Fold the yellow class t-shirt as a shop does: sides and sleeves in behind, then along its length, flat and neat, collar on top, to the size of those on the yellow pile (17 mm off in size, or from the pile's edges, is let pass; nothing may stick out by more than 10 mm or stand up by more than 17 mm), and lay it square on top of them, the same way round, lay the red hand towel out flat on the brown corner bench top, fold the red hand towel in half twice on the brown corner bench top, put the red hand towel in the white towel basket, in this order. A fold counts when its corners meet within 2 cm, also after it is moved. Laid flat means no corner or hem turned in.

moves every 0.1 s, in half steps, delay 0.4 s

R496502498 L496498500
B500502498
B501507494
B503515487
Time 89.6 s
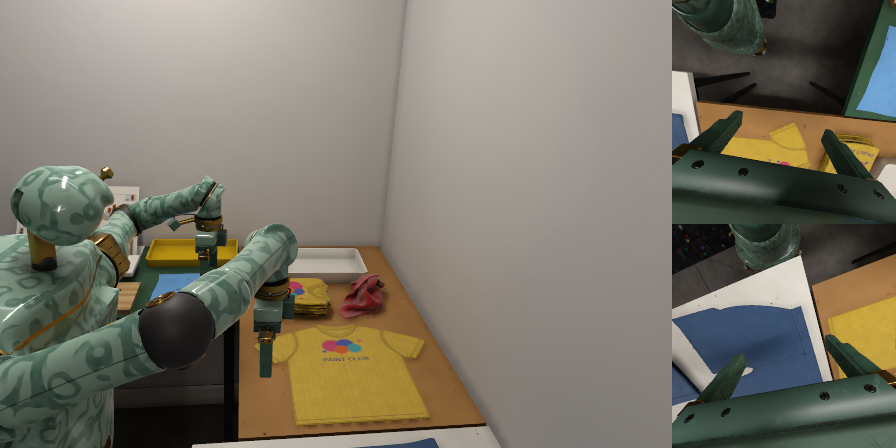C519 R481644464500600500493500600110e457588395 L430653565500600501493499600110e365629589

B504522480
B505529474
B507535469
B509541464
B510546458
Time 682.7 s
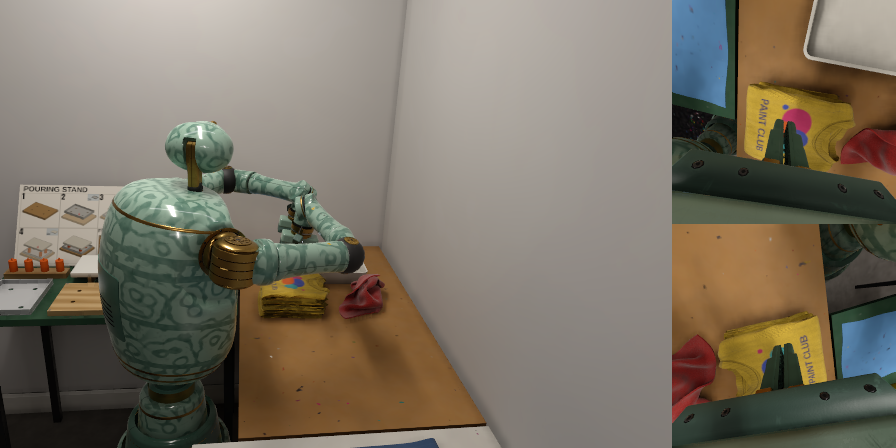C519 R476679629481598496403480484003e518633566 L471679663483598497597518515004e414623691

R466524492499500506500 L466524479
R472524493500500504500 L472522484498500504500
R478522496 L479522488
R486522497499500502500 L487522491
R494522499 L493522496
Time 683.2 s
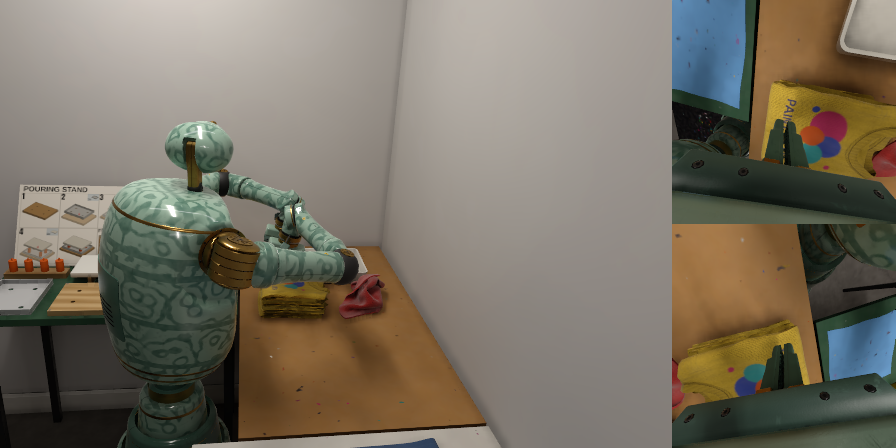C519 R465686627474596495405474485003e514642567 L460685656478597496596522515004e409627692

R498522499 L498522499
R501522498 L500522500
R501524498 L499524497
R498522499 L501522498
R498520499 L500520500
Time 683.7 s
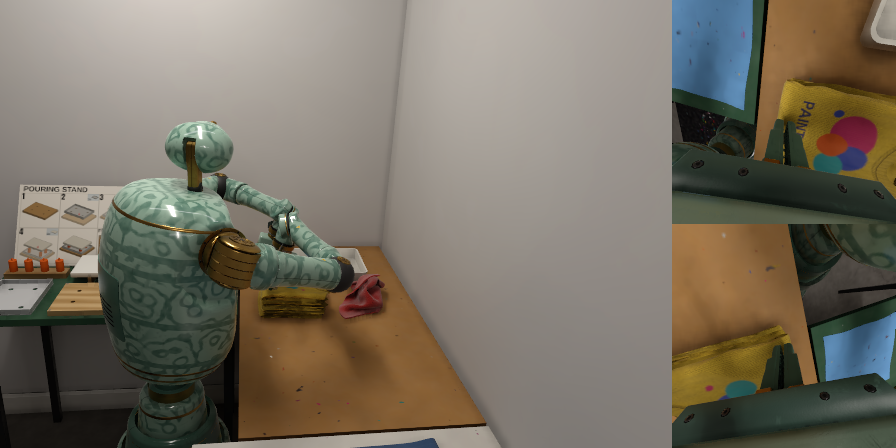C519 R460693626472596494405471485003e512648567 L455692653476597495596524515004e407632693

R500516500 L500514500
R500510500 L500510500
hold
hold
R500504500
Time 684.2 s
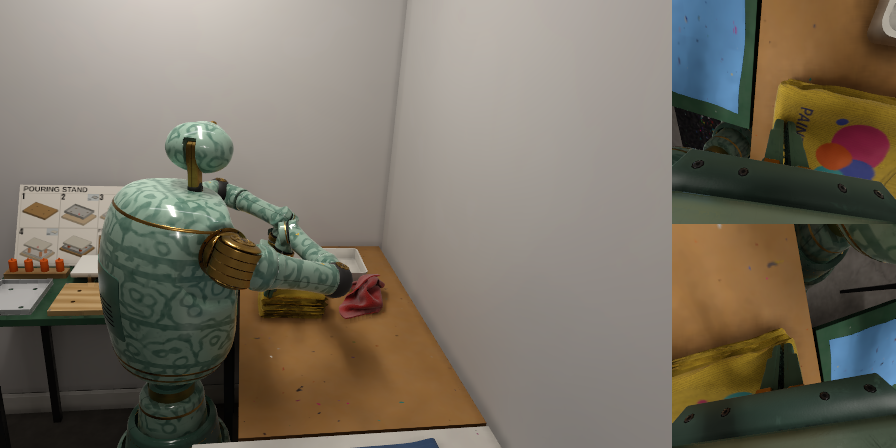C519 R460699626472596494405471485003e511651566 L455698653476597495596524515004e407636692

L498502499
R501496498 L498496499
R501488498 L500488500
R498478499 L500478500
R498470499 L498470499
R498470499 L498470499
R498476504 L498476504
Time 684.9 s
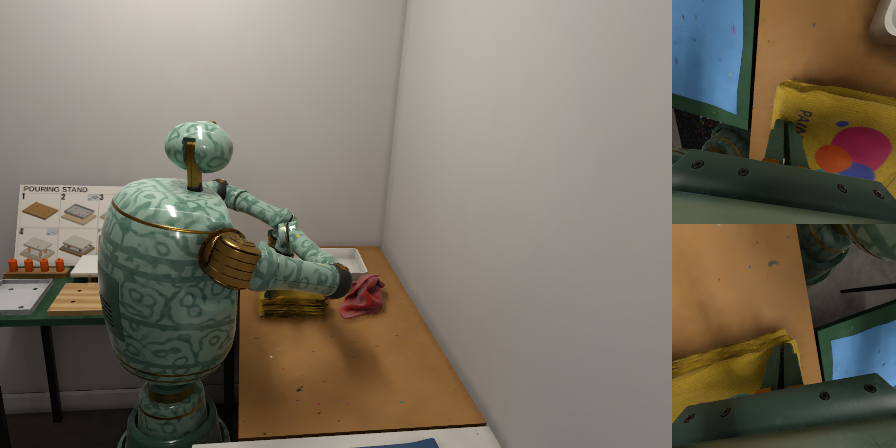C519 R460699626472596495405471485003e511651566 L455698653476597496596524515004e407636692

R496484522 L496484522
R492492543 L492492543
R488496552 L491496554
R489498548 L490498551
R495502529 L495502529
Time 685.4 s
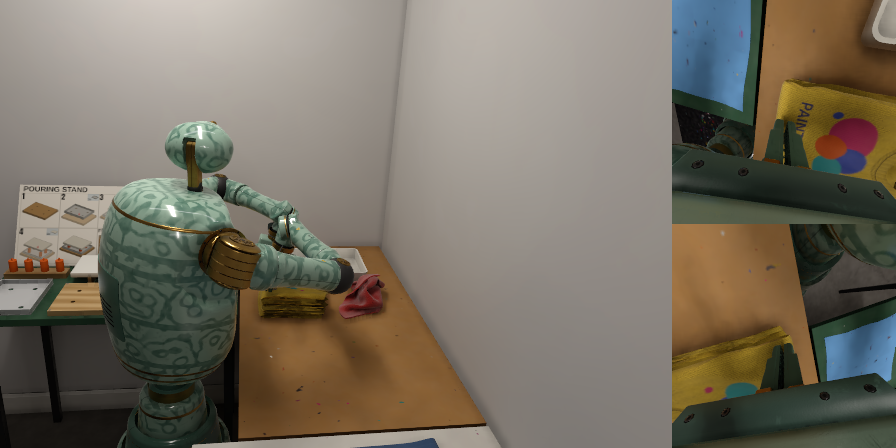C519 R460693626472596495405471485003e512648567 L455692654477597496596524515004e407631693

R497510510 L498510508
R500518500502500501500 L500518500
R501522498 L499524497
R500526500 L499526497
R498526499 L498524499
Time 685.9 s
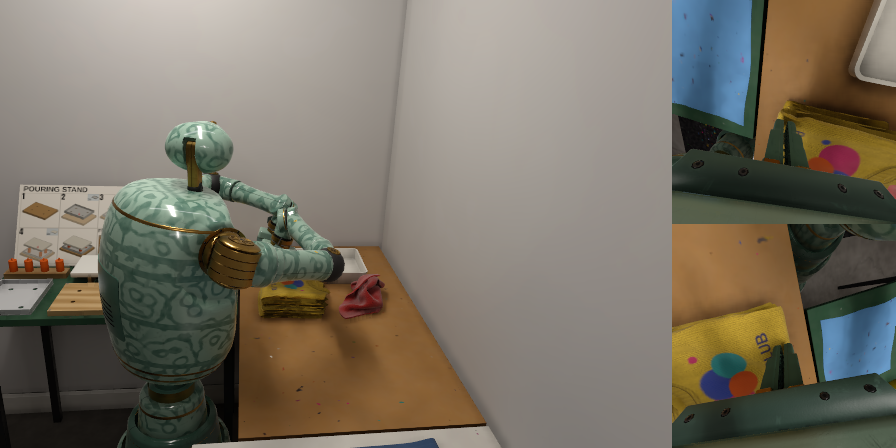C519 R458692637472596494405471485003e506645576 L453691665476597495596524515004e400630695

R501520498 L500520500
R501514498 L500514500
hold
R498506499
hold
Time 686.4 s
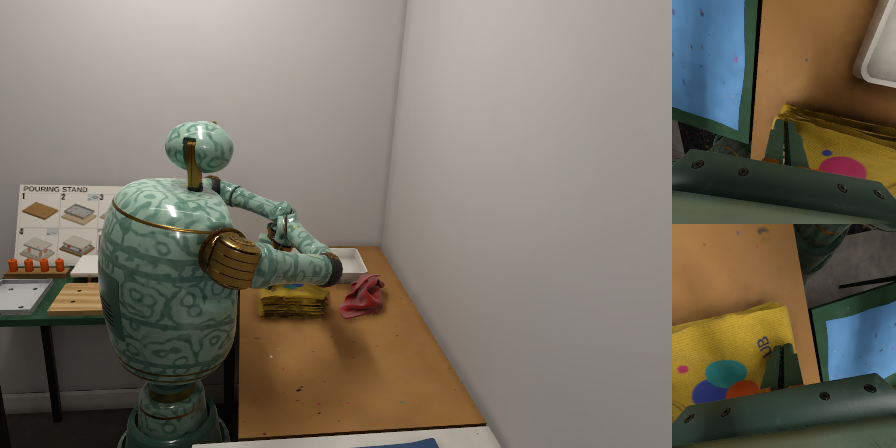C519 R458698638471596495406471485003e505648575 L453697665476597495596524515004e400634694

R499504497
R499498497 L500496500
R498490499 L500486500
R498478499 L498476499
R498468499 L498468499
R501470498 L500470500
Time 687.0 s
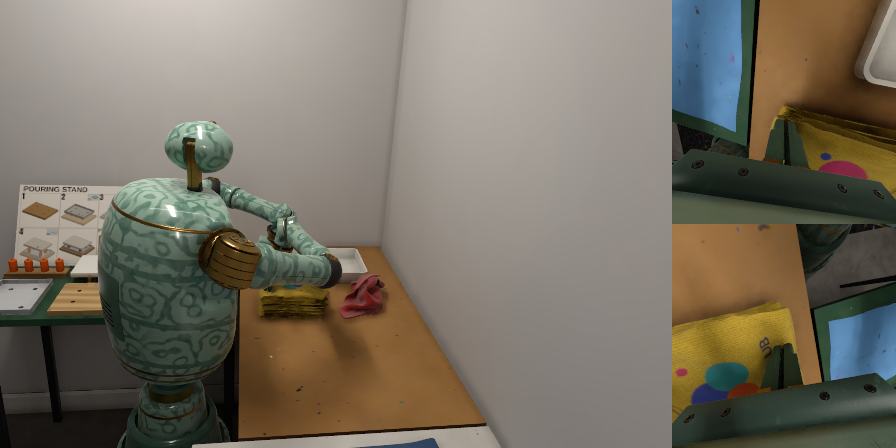C519 R458699638471596495406471485003e505649575 L453699665476597495596524515004e400635694

R501480498 L500480500
R500488500 L500488500
hold
R498498499
L499500497
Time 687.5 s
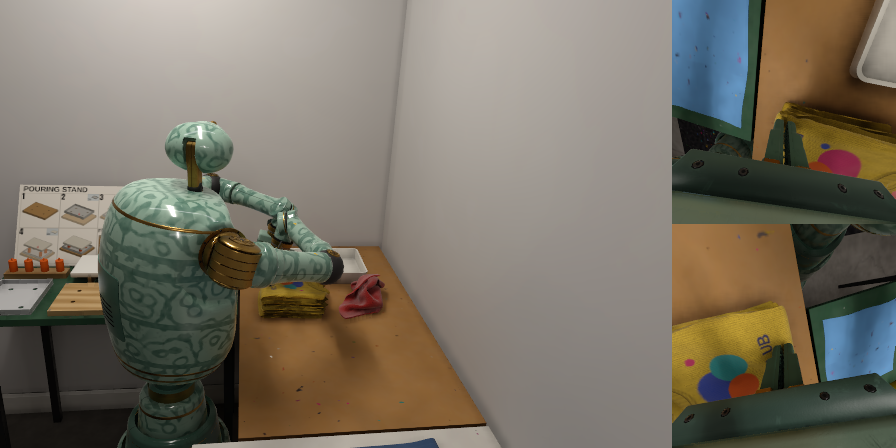C519 R458693637471596495406471485003e506645576 L453692665477597495596524515004e400631695

R501498498 L501498498
R506490496 L506490501
R514480494499500497500 L513480502501500498500
R527470491501500494500 L523470503501500494500
R534462490502500492500 L531462504502500492500
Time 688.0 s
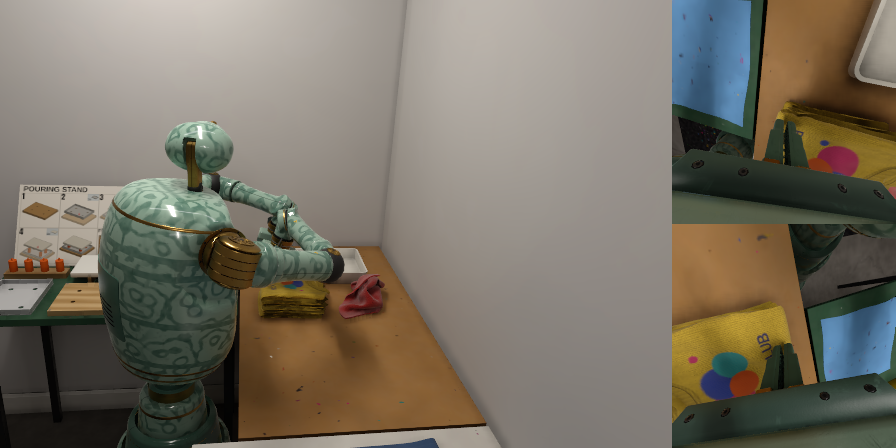C519 R458692637471596495406471485003e506645576 L453691665476597495596524515004e400630695

R539462488501500494500 L538462505501500494500
R544466488501500494500 L542466505500500496500
R554468486502500492500 L553468506501500494500
R563470486501500489500 L560470505e543494486
R567470486501500489500 L564472505502500496500
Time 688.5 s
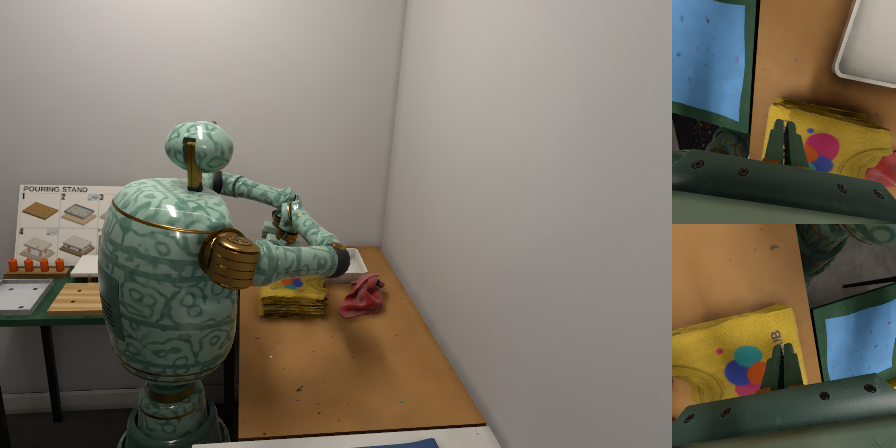C519 R464685636475597496404475485003e509640574 L459684666480598496597520515004e403627694

R562474488502500492500 L563476504501500494500
R549480491501500494500 L548480502
R533486492501500494500 L533486501
R516494495 L515494501
R505498498 L504498500
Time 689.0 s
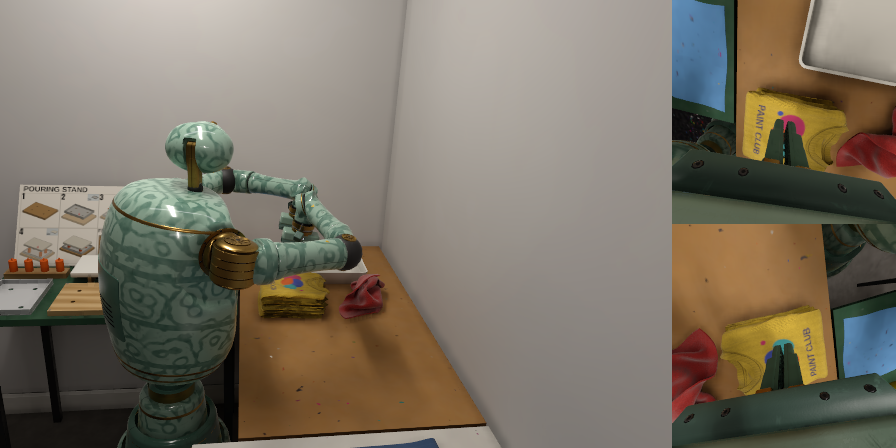C519 R482676632484599497403483484003e517630567 L476676668485599497598516516004e415623690

hold
hold
R503500499500496500505
R511502496501492498506
R522504495504486497500
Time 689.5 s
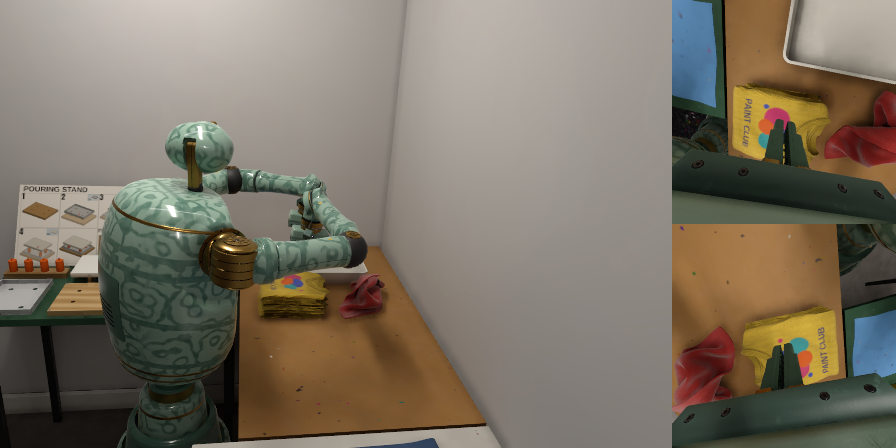C519 R487675631486599498402486484003e519628565 L480674669486599497598514515004e419623688

R532506494504480497506
R542508492504474497500
R546510492506468496506
R552510490507466495500
R554512491505464494506
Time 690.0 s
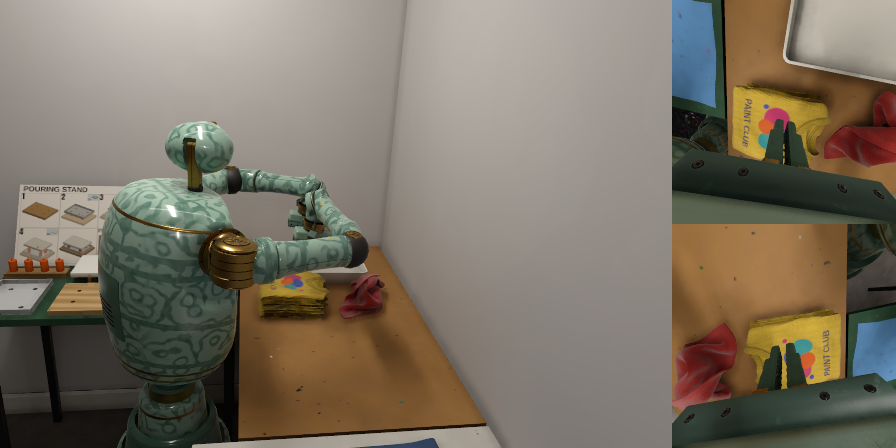C519 R490675631488599498404488476014e520627564 L480674669486599497598514515004e419623688

R555514492505462494500
R553516493505462494505
R548516493505464494500
R546516494505466494504
R538518496504470493500
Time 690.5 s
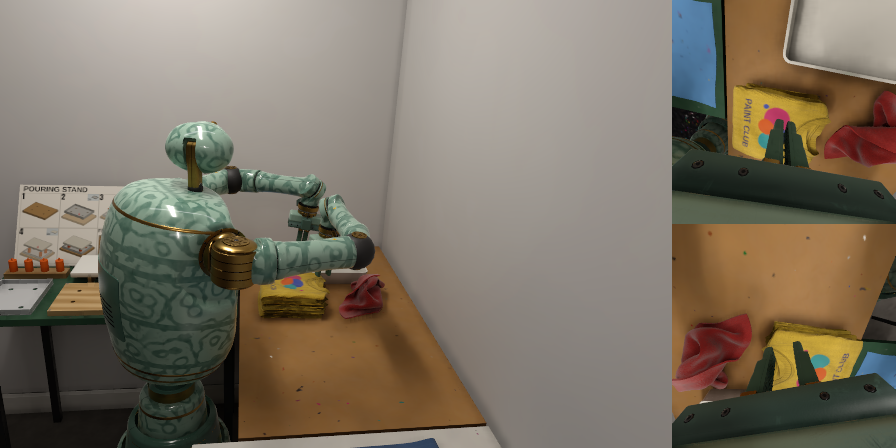C519 R504679629492600500415493447026e523626559 L480674669486599497598514515004e419623688

R527518500503474495503
R520522501503476495500
R516528504504478496504
R513536504504480496500
R511542505504480496503
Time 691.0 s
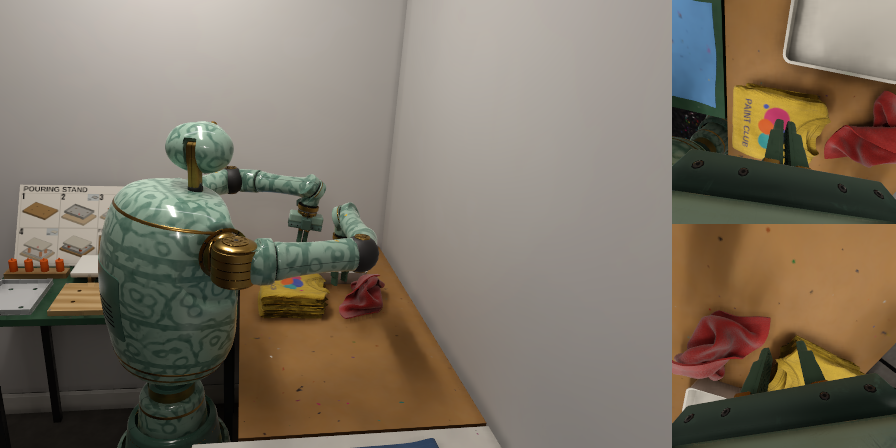C519 R516684628497600503438500422038e525626554 L480674669486599497598514516004e419623688

R510546507504480496500
R512548508504480496500
R510548507504480496500
R507546508504482496504
R505540507502486496500
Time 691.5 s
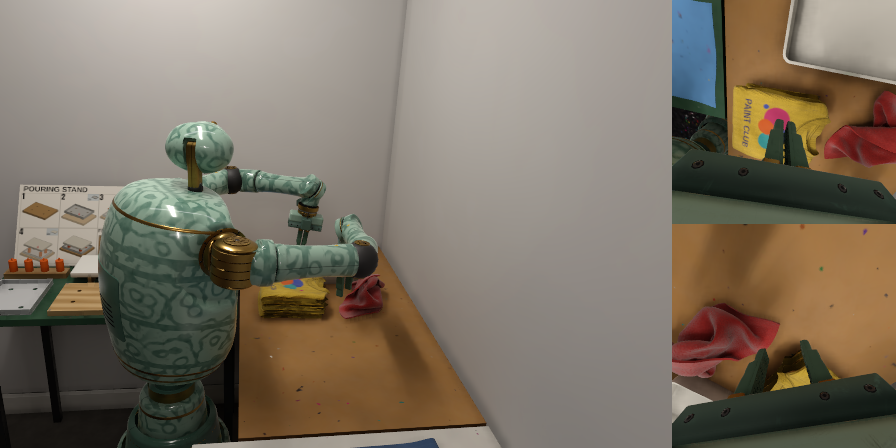C519 R520693629500600506454505412045e525629554 L480674669486599497598514515004e419623688

R504534504502488496500
R503526504504492497500
R502516501503496499500
R502506501501498498500
hold
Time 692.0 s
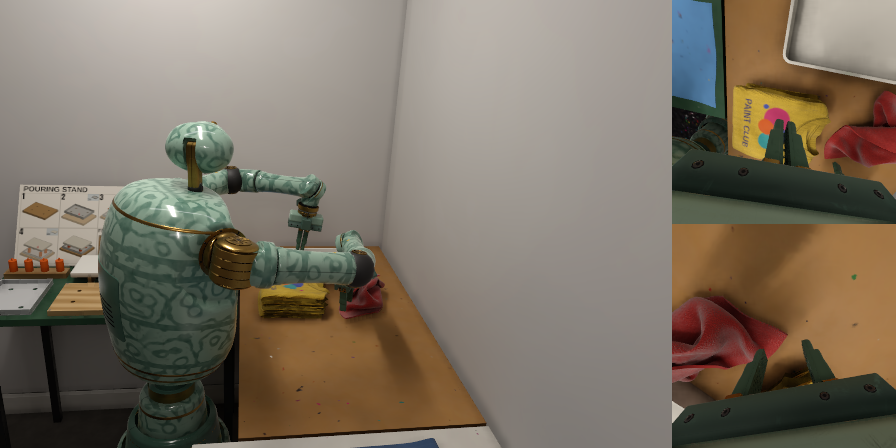C519 R522706631502600508469509405049e524636555 L480674669486599497598514515004e419623688

hold
hold
R498502499
R498506499
R498512499
R499514497499500502500
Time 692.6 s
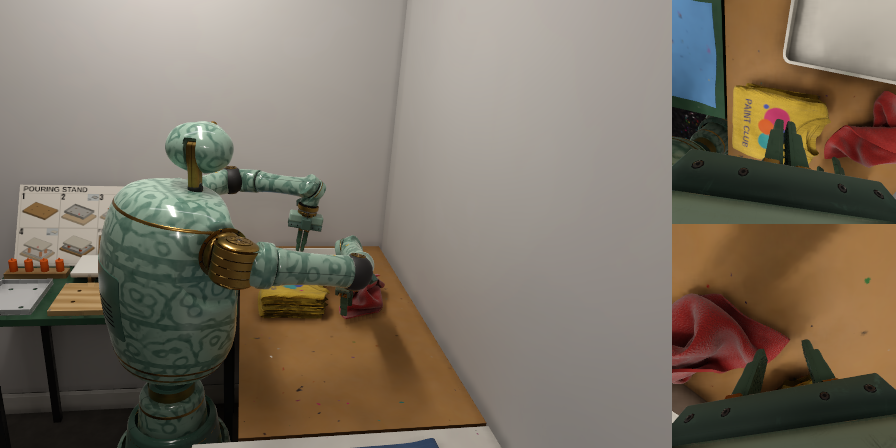C519 R523709632503599510472510405049e523639555 L480674669486599497598514515004e419623688

R499518497
R498520499498500499500
R498520499498500499500
R496518498
R499512497
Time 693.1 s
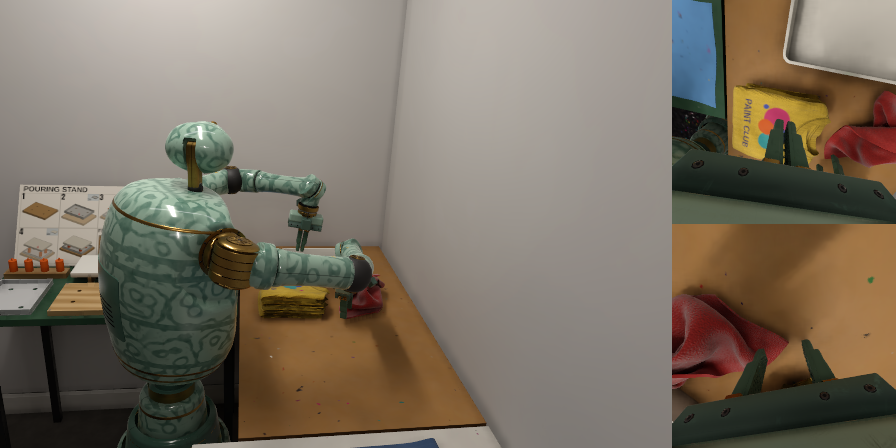C519 R523713631502600509472510405049e522641555 L480674669486599497598514515004e419623688

R501508498
hold
R498500499
hold
hold
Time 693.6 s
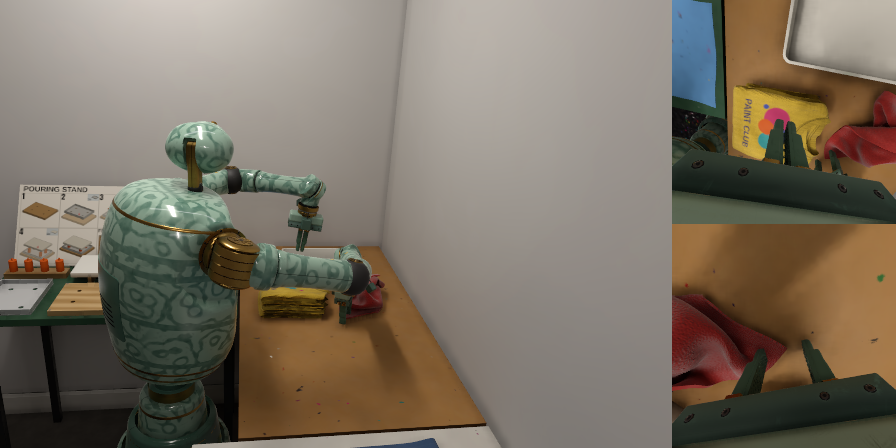C519 R523717631503600509472509404049e521643556 L480674669486599497598514515004e419623688

hold
R500502500500500500494
R501502503
R502502505500500500492
R501502507503500499500
R500502509503500499493
R502502510504500500500
R502502510505500498490
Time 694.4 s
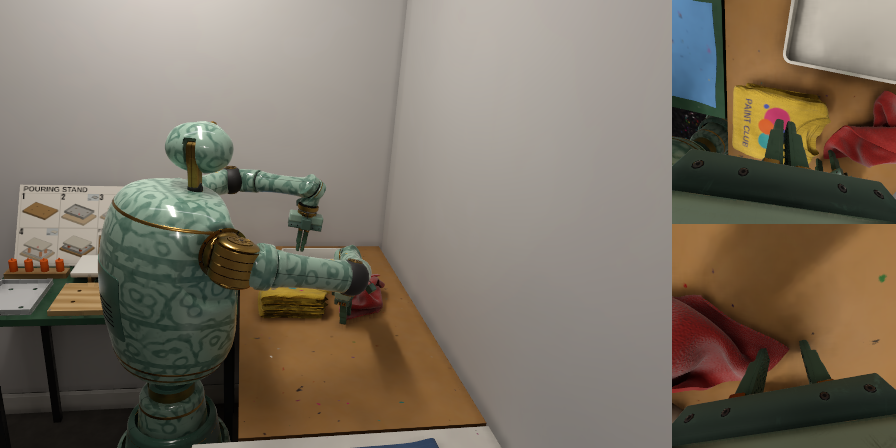C519 R523717631503600508472509404043e521643557 L480674669486599497598514515004e419623688

R503502508505500498490
R501500507505500498495
R503502508505500498500
R503502508508500497490
R501500507511500496500
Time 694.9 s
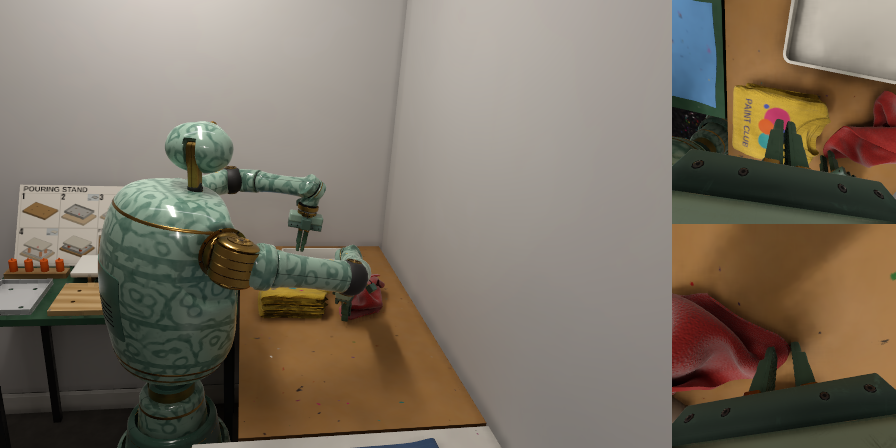C519 R523717633503599511472512405021e521644557 L480674669486599497598514515004e419623688

R501500507511500496494
R502502505507500499494
R502502505503500499500
hold
hold
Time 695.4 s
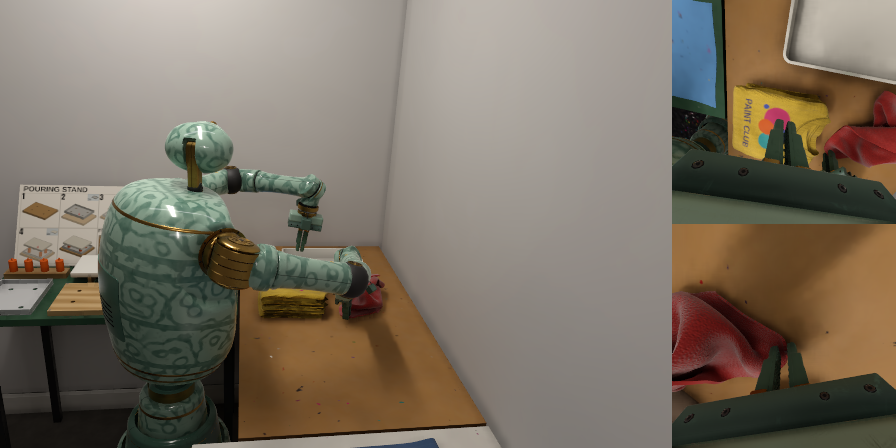C519 R524717635505598517472518406011e521645555 L480674669486599497598514515004e419623688

hold
R501496498
R502488496
R504478496
R507468495498502499500
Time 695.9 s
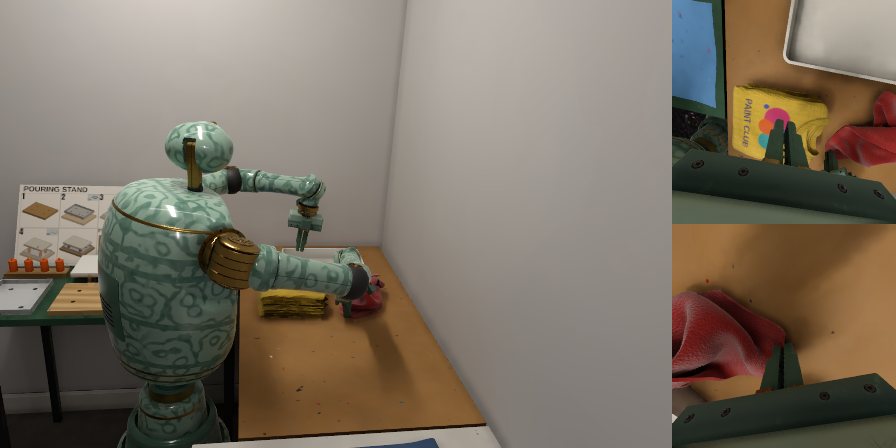C519 R524717636506598520473521406004e521645555 L480674669486599497598514516004e419623688

R510460494
R511456492
R513454491500502500500
R513454491
R513454491498502499500
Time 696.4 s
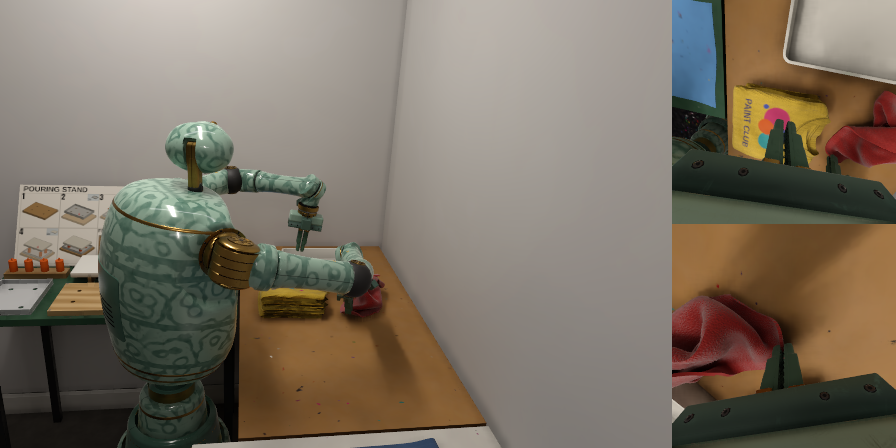C519 R525712635506598520472521406003e523643554 L480674669486599497598514515004e419623688

R516452490498502499500
R519450489
R522446487500504500500
R525444486
R525442486498504499500
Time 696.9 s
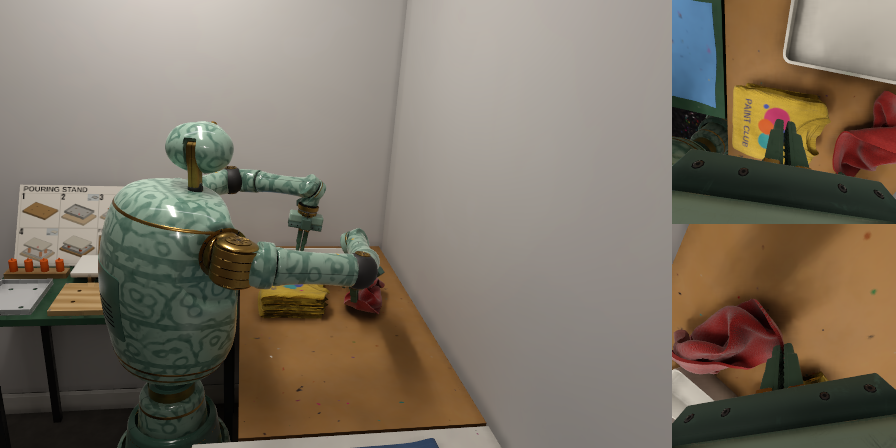C519 R529700633507598519471520407003e526636551 L480674669486599497598514516004e419623688

R527442486
R527440486500504500500
R526442484500504500500
R524442483500504500500
R521444484
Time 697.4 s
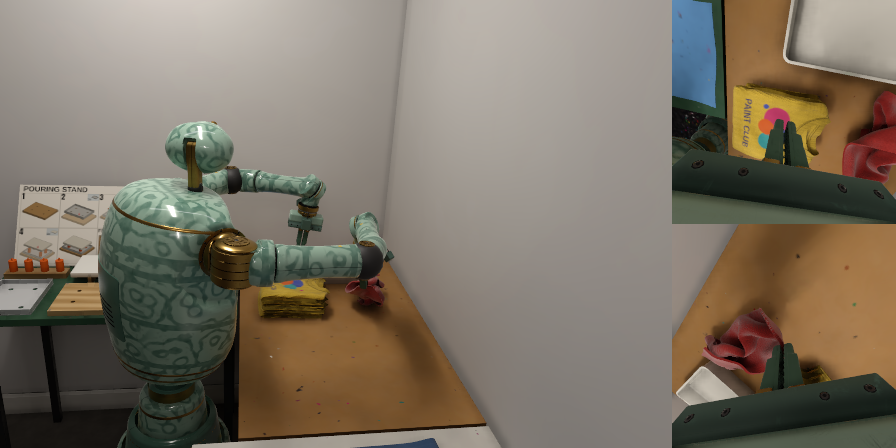C519 R536685630508598518468520407003e528627548 L480674669486599497598514515004e419623688

R519448485498504499500
R517448484
R515450483500504500500
R516446481500504500500
R514444480
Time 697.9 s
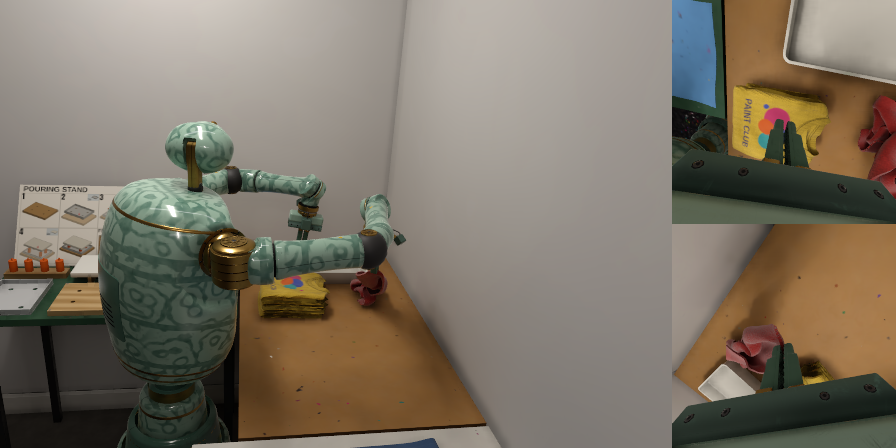C519 R543668625509598518465520408003e529617544 L480674669486599497598514515004e419623688

R513446482499504502500
R513450482
R511456483498504499500
R509462487
R505472489
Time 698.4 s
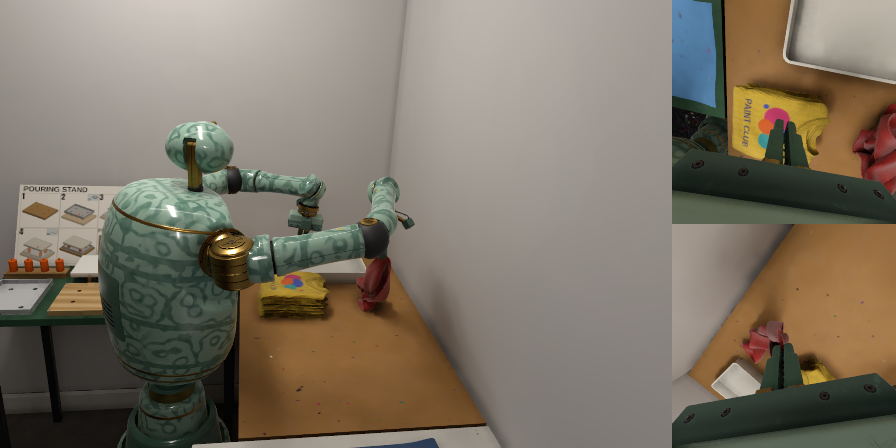C519 R547656621509598517462519409003e529610541 L480674669486599497598514515004e419623688

R504480493
R502490496
hold
R498498499500502500500
R498498499
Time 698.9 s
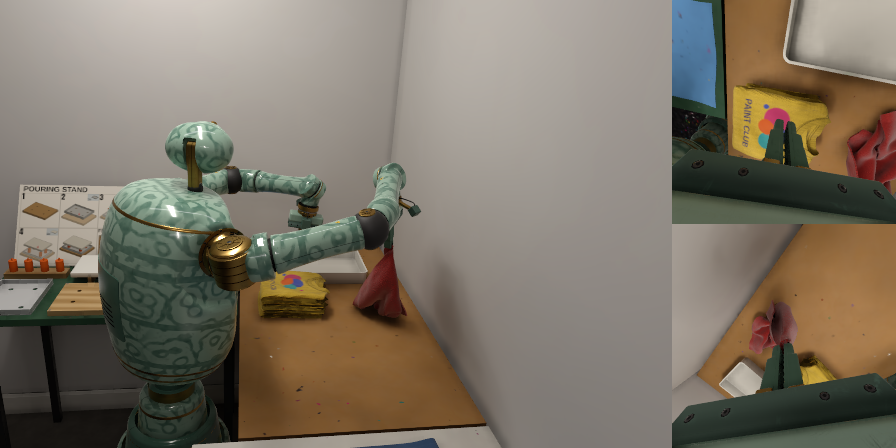C519 R550645618510598516460519410003e528603539 L480674669486599497598514515004e419623688

R498498499500500500500
hold
hold
hold
R498496499 L498496499
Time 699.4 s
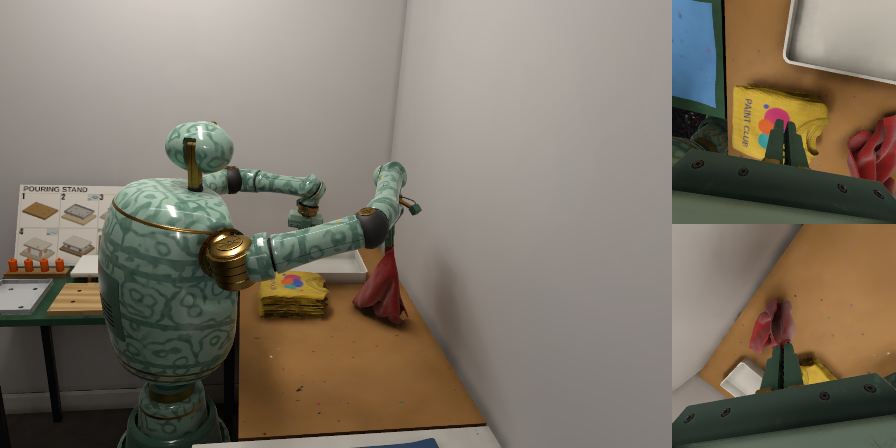C519 R550645618510598516460518410003e528603539 L480674669486599497598514515004e419623688

R498486499e497490501 L498486499e496484498
R498474499e493476501 L498476499501500498500e496470494
R496464498e488464501 L498464499e495460491
R497458496e488458501 L496458498e496456489
R499452497e486452502 L498452499e496450489
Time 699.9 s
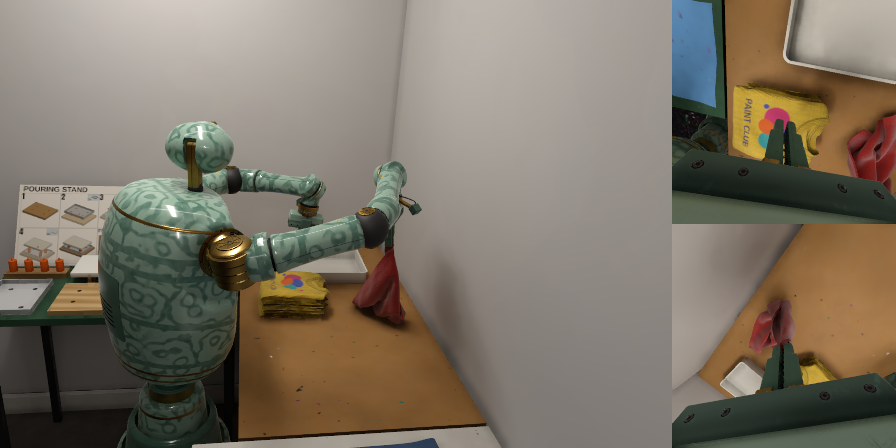C519 R550645618510598516460518410003e528603539 L480674669486599497598514515004e419623688

R500444500e485448504 L501446498e499446488
R498450499e487454503 L499450497e499452488
R498454499e487454503 L498454499e498454490
R500458500e488458501 L498460499e498460490
R500458500501500498500e490458502 L500460500e498460490
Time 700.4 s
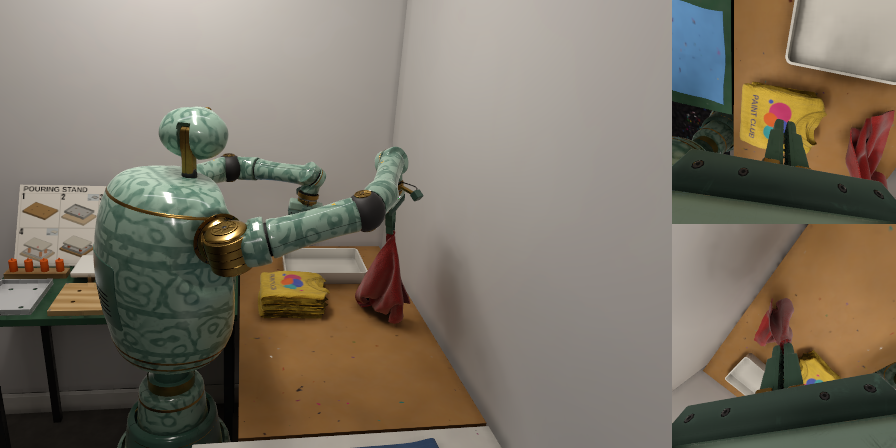C519 R550633617510598516460518410003e525593540 L480662669487599497598514516004e418611686

R498458499e490456502 L500458500e498456490
R498456499e489456504 L498456499e498456490
R498456499e488454505 L499456497e498456490
R500456500e489454504 L499456497e500456491
R500456500e489456504 L498456499e499458493
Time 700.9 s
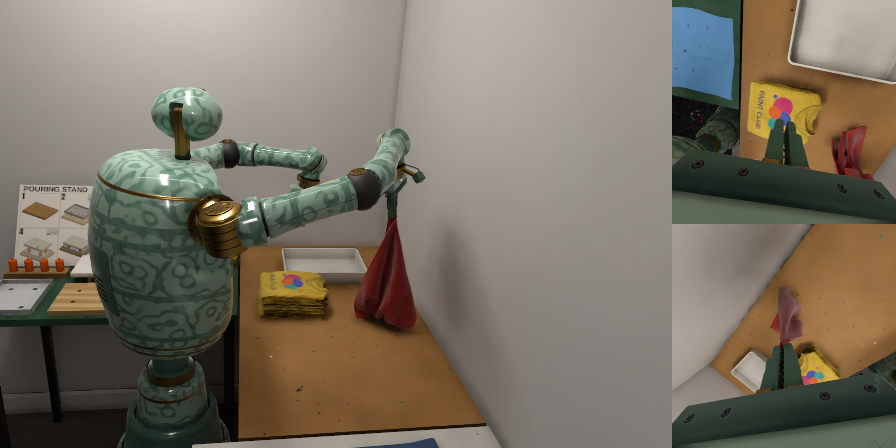C519 R550621617510598516460519410003e522581541 L480650669487599497598514516004e417599683

R498462499e491462505 L500464500e499464493
R498468499e494468504 L500470500e499468493
R501466498e494466504 L498468499e499466493
R501460498e493460505 L498460499e499464493
R498458499e491458505 L498458499e499462493
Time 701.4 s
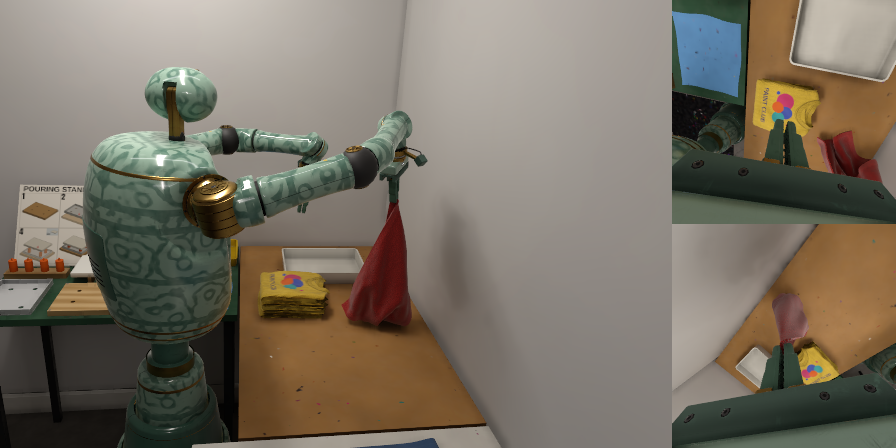C519 R550609618510598516460519410003e518566542 L480638669487599498598514516004e417585680

R498462499500500500500e493460505 L498462499e501462494
R500462500e493460505 L500462500e501462494
R500460500e493460505 L500462500e501462494
R498462499e494462504 L498464499e501464494
R498468499e496466503 L498468499e500468496
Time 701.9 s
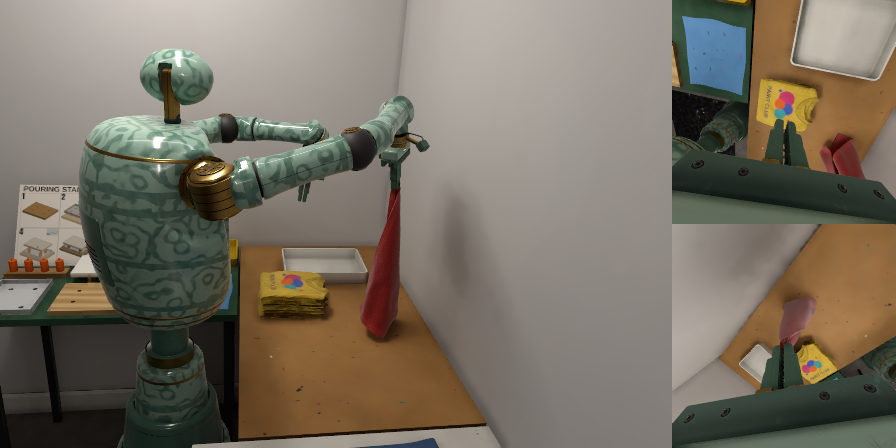C519 R550600617510598516460519410003e517558543 L480629669487599498598514516004e417577679

R500478500e497470501 L500476500e501474494
R500488500 L500488500
hold
hold
hold
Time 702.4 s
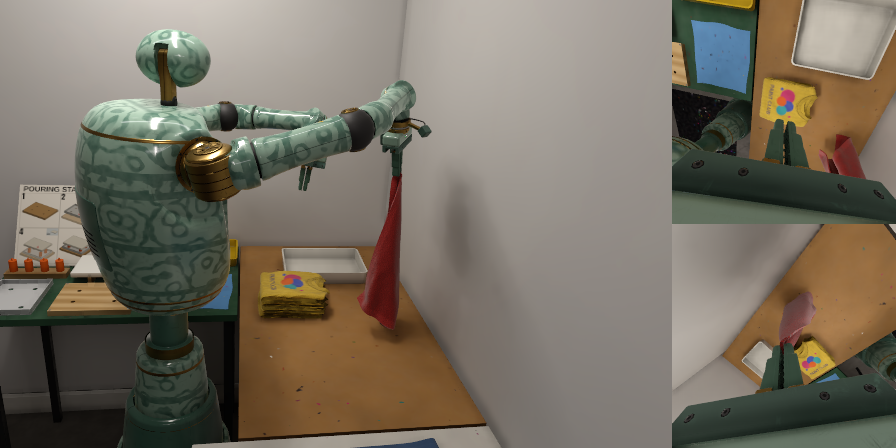C519 R550591618510598516460519410003e515548544 L480620669487599498598514516004e417568678

hold
hold
hold
L498498499499500502500
B499500496
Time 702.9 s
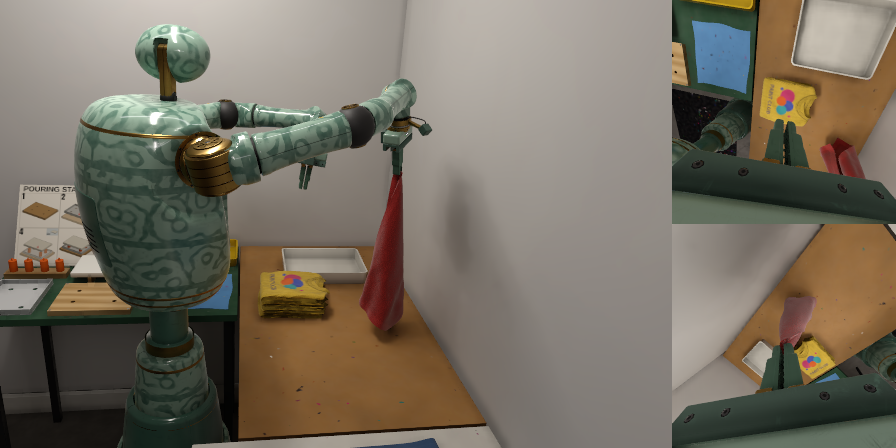C519 R550590618510598516460519410003e515546544 L480619669487599498598514516004e417566677

B496498486
L499498497 B491497471
B486496456
B483495443
B481494435
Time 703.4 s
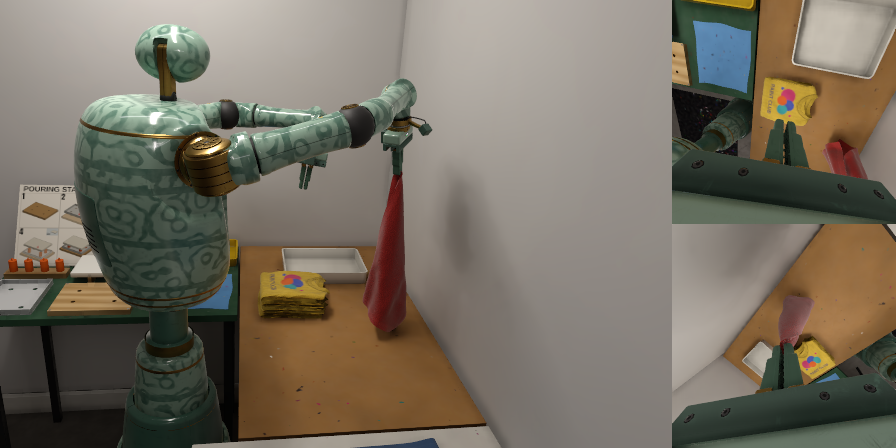C519 R551590617510598516459518411003e515546543 L481619668486599497598514515004e417566677

B479493430
B478493431
B480494434
B482495440
B485496451
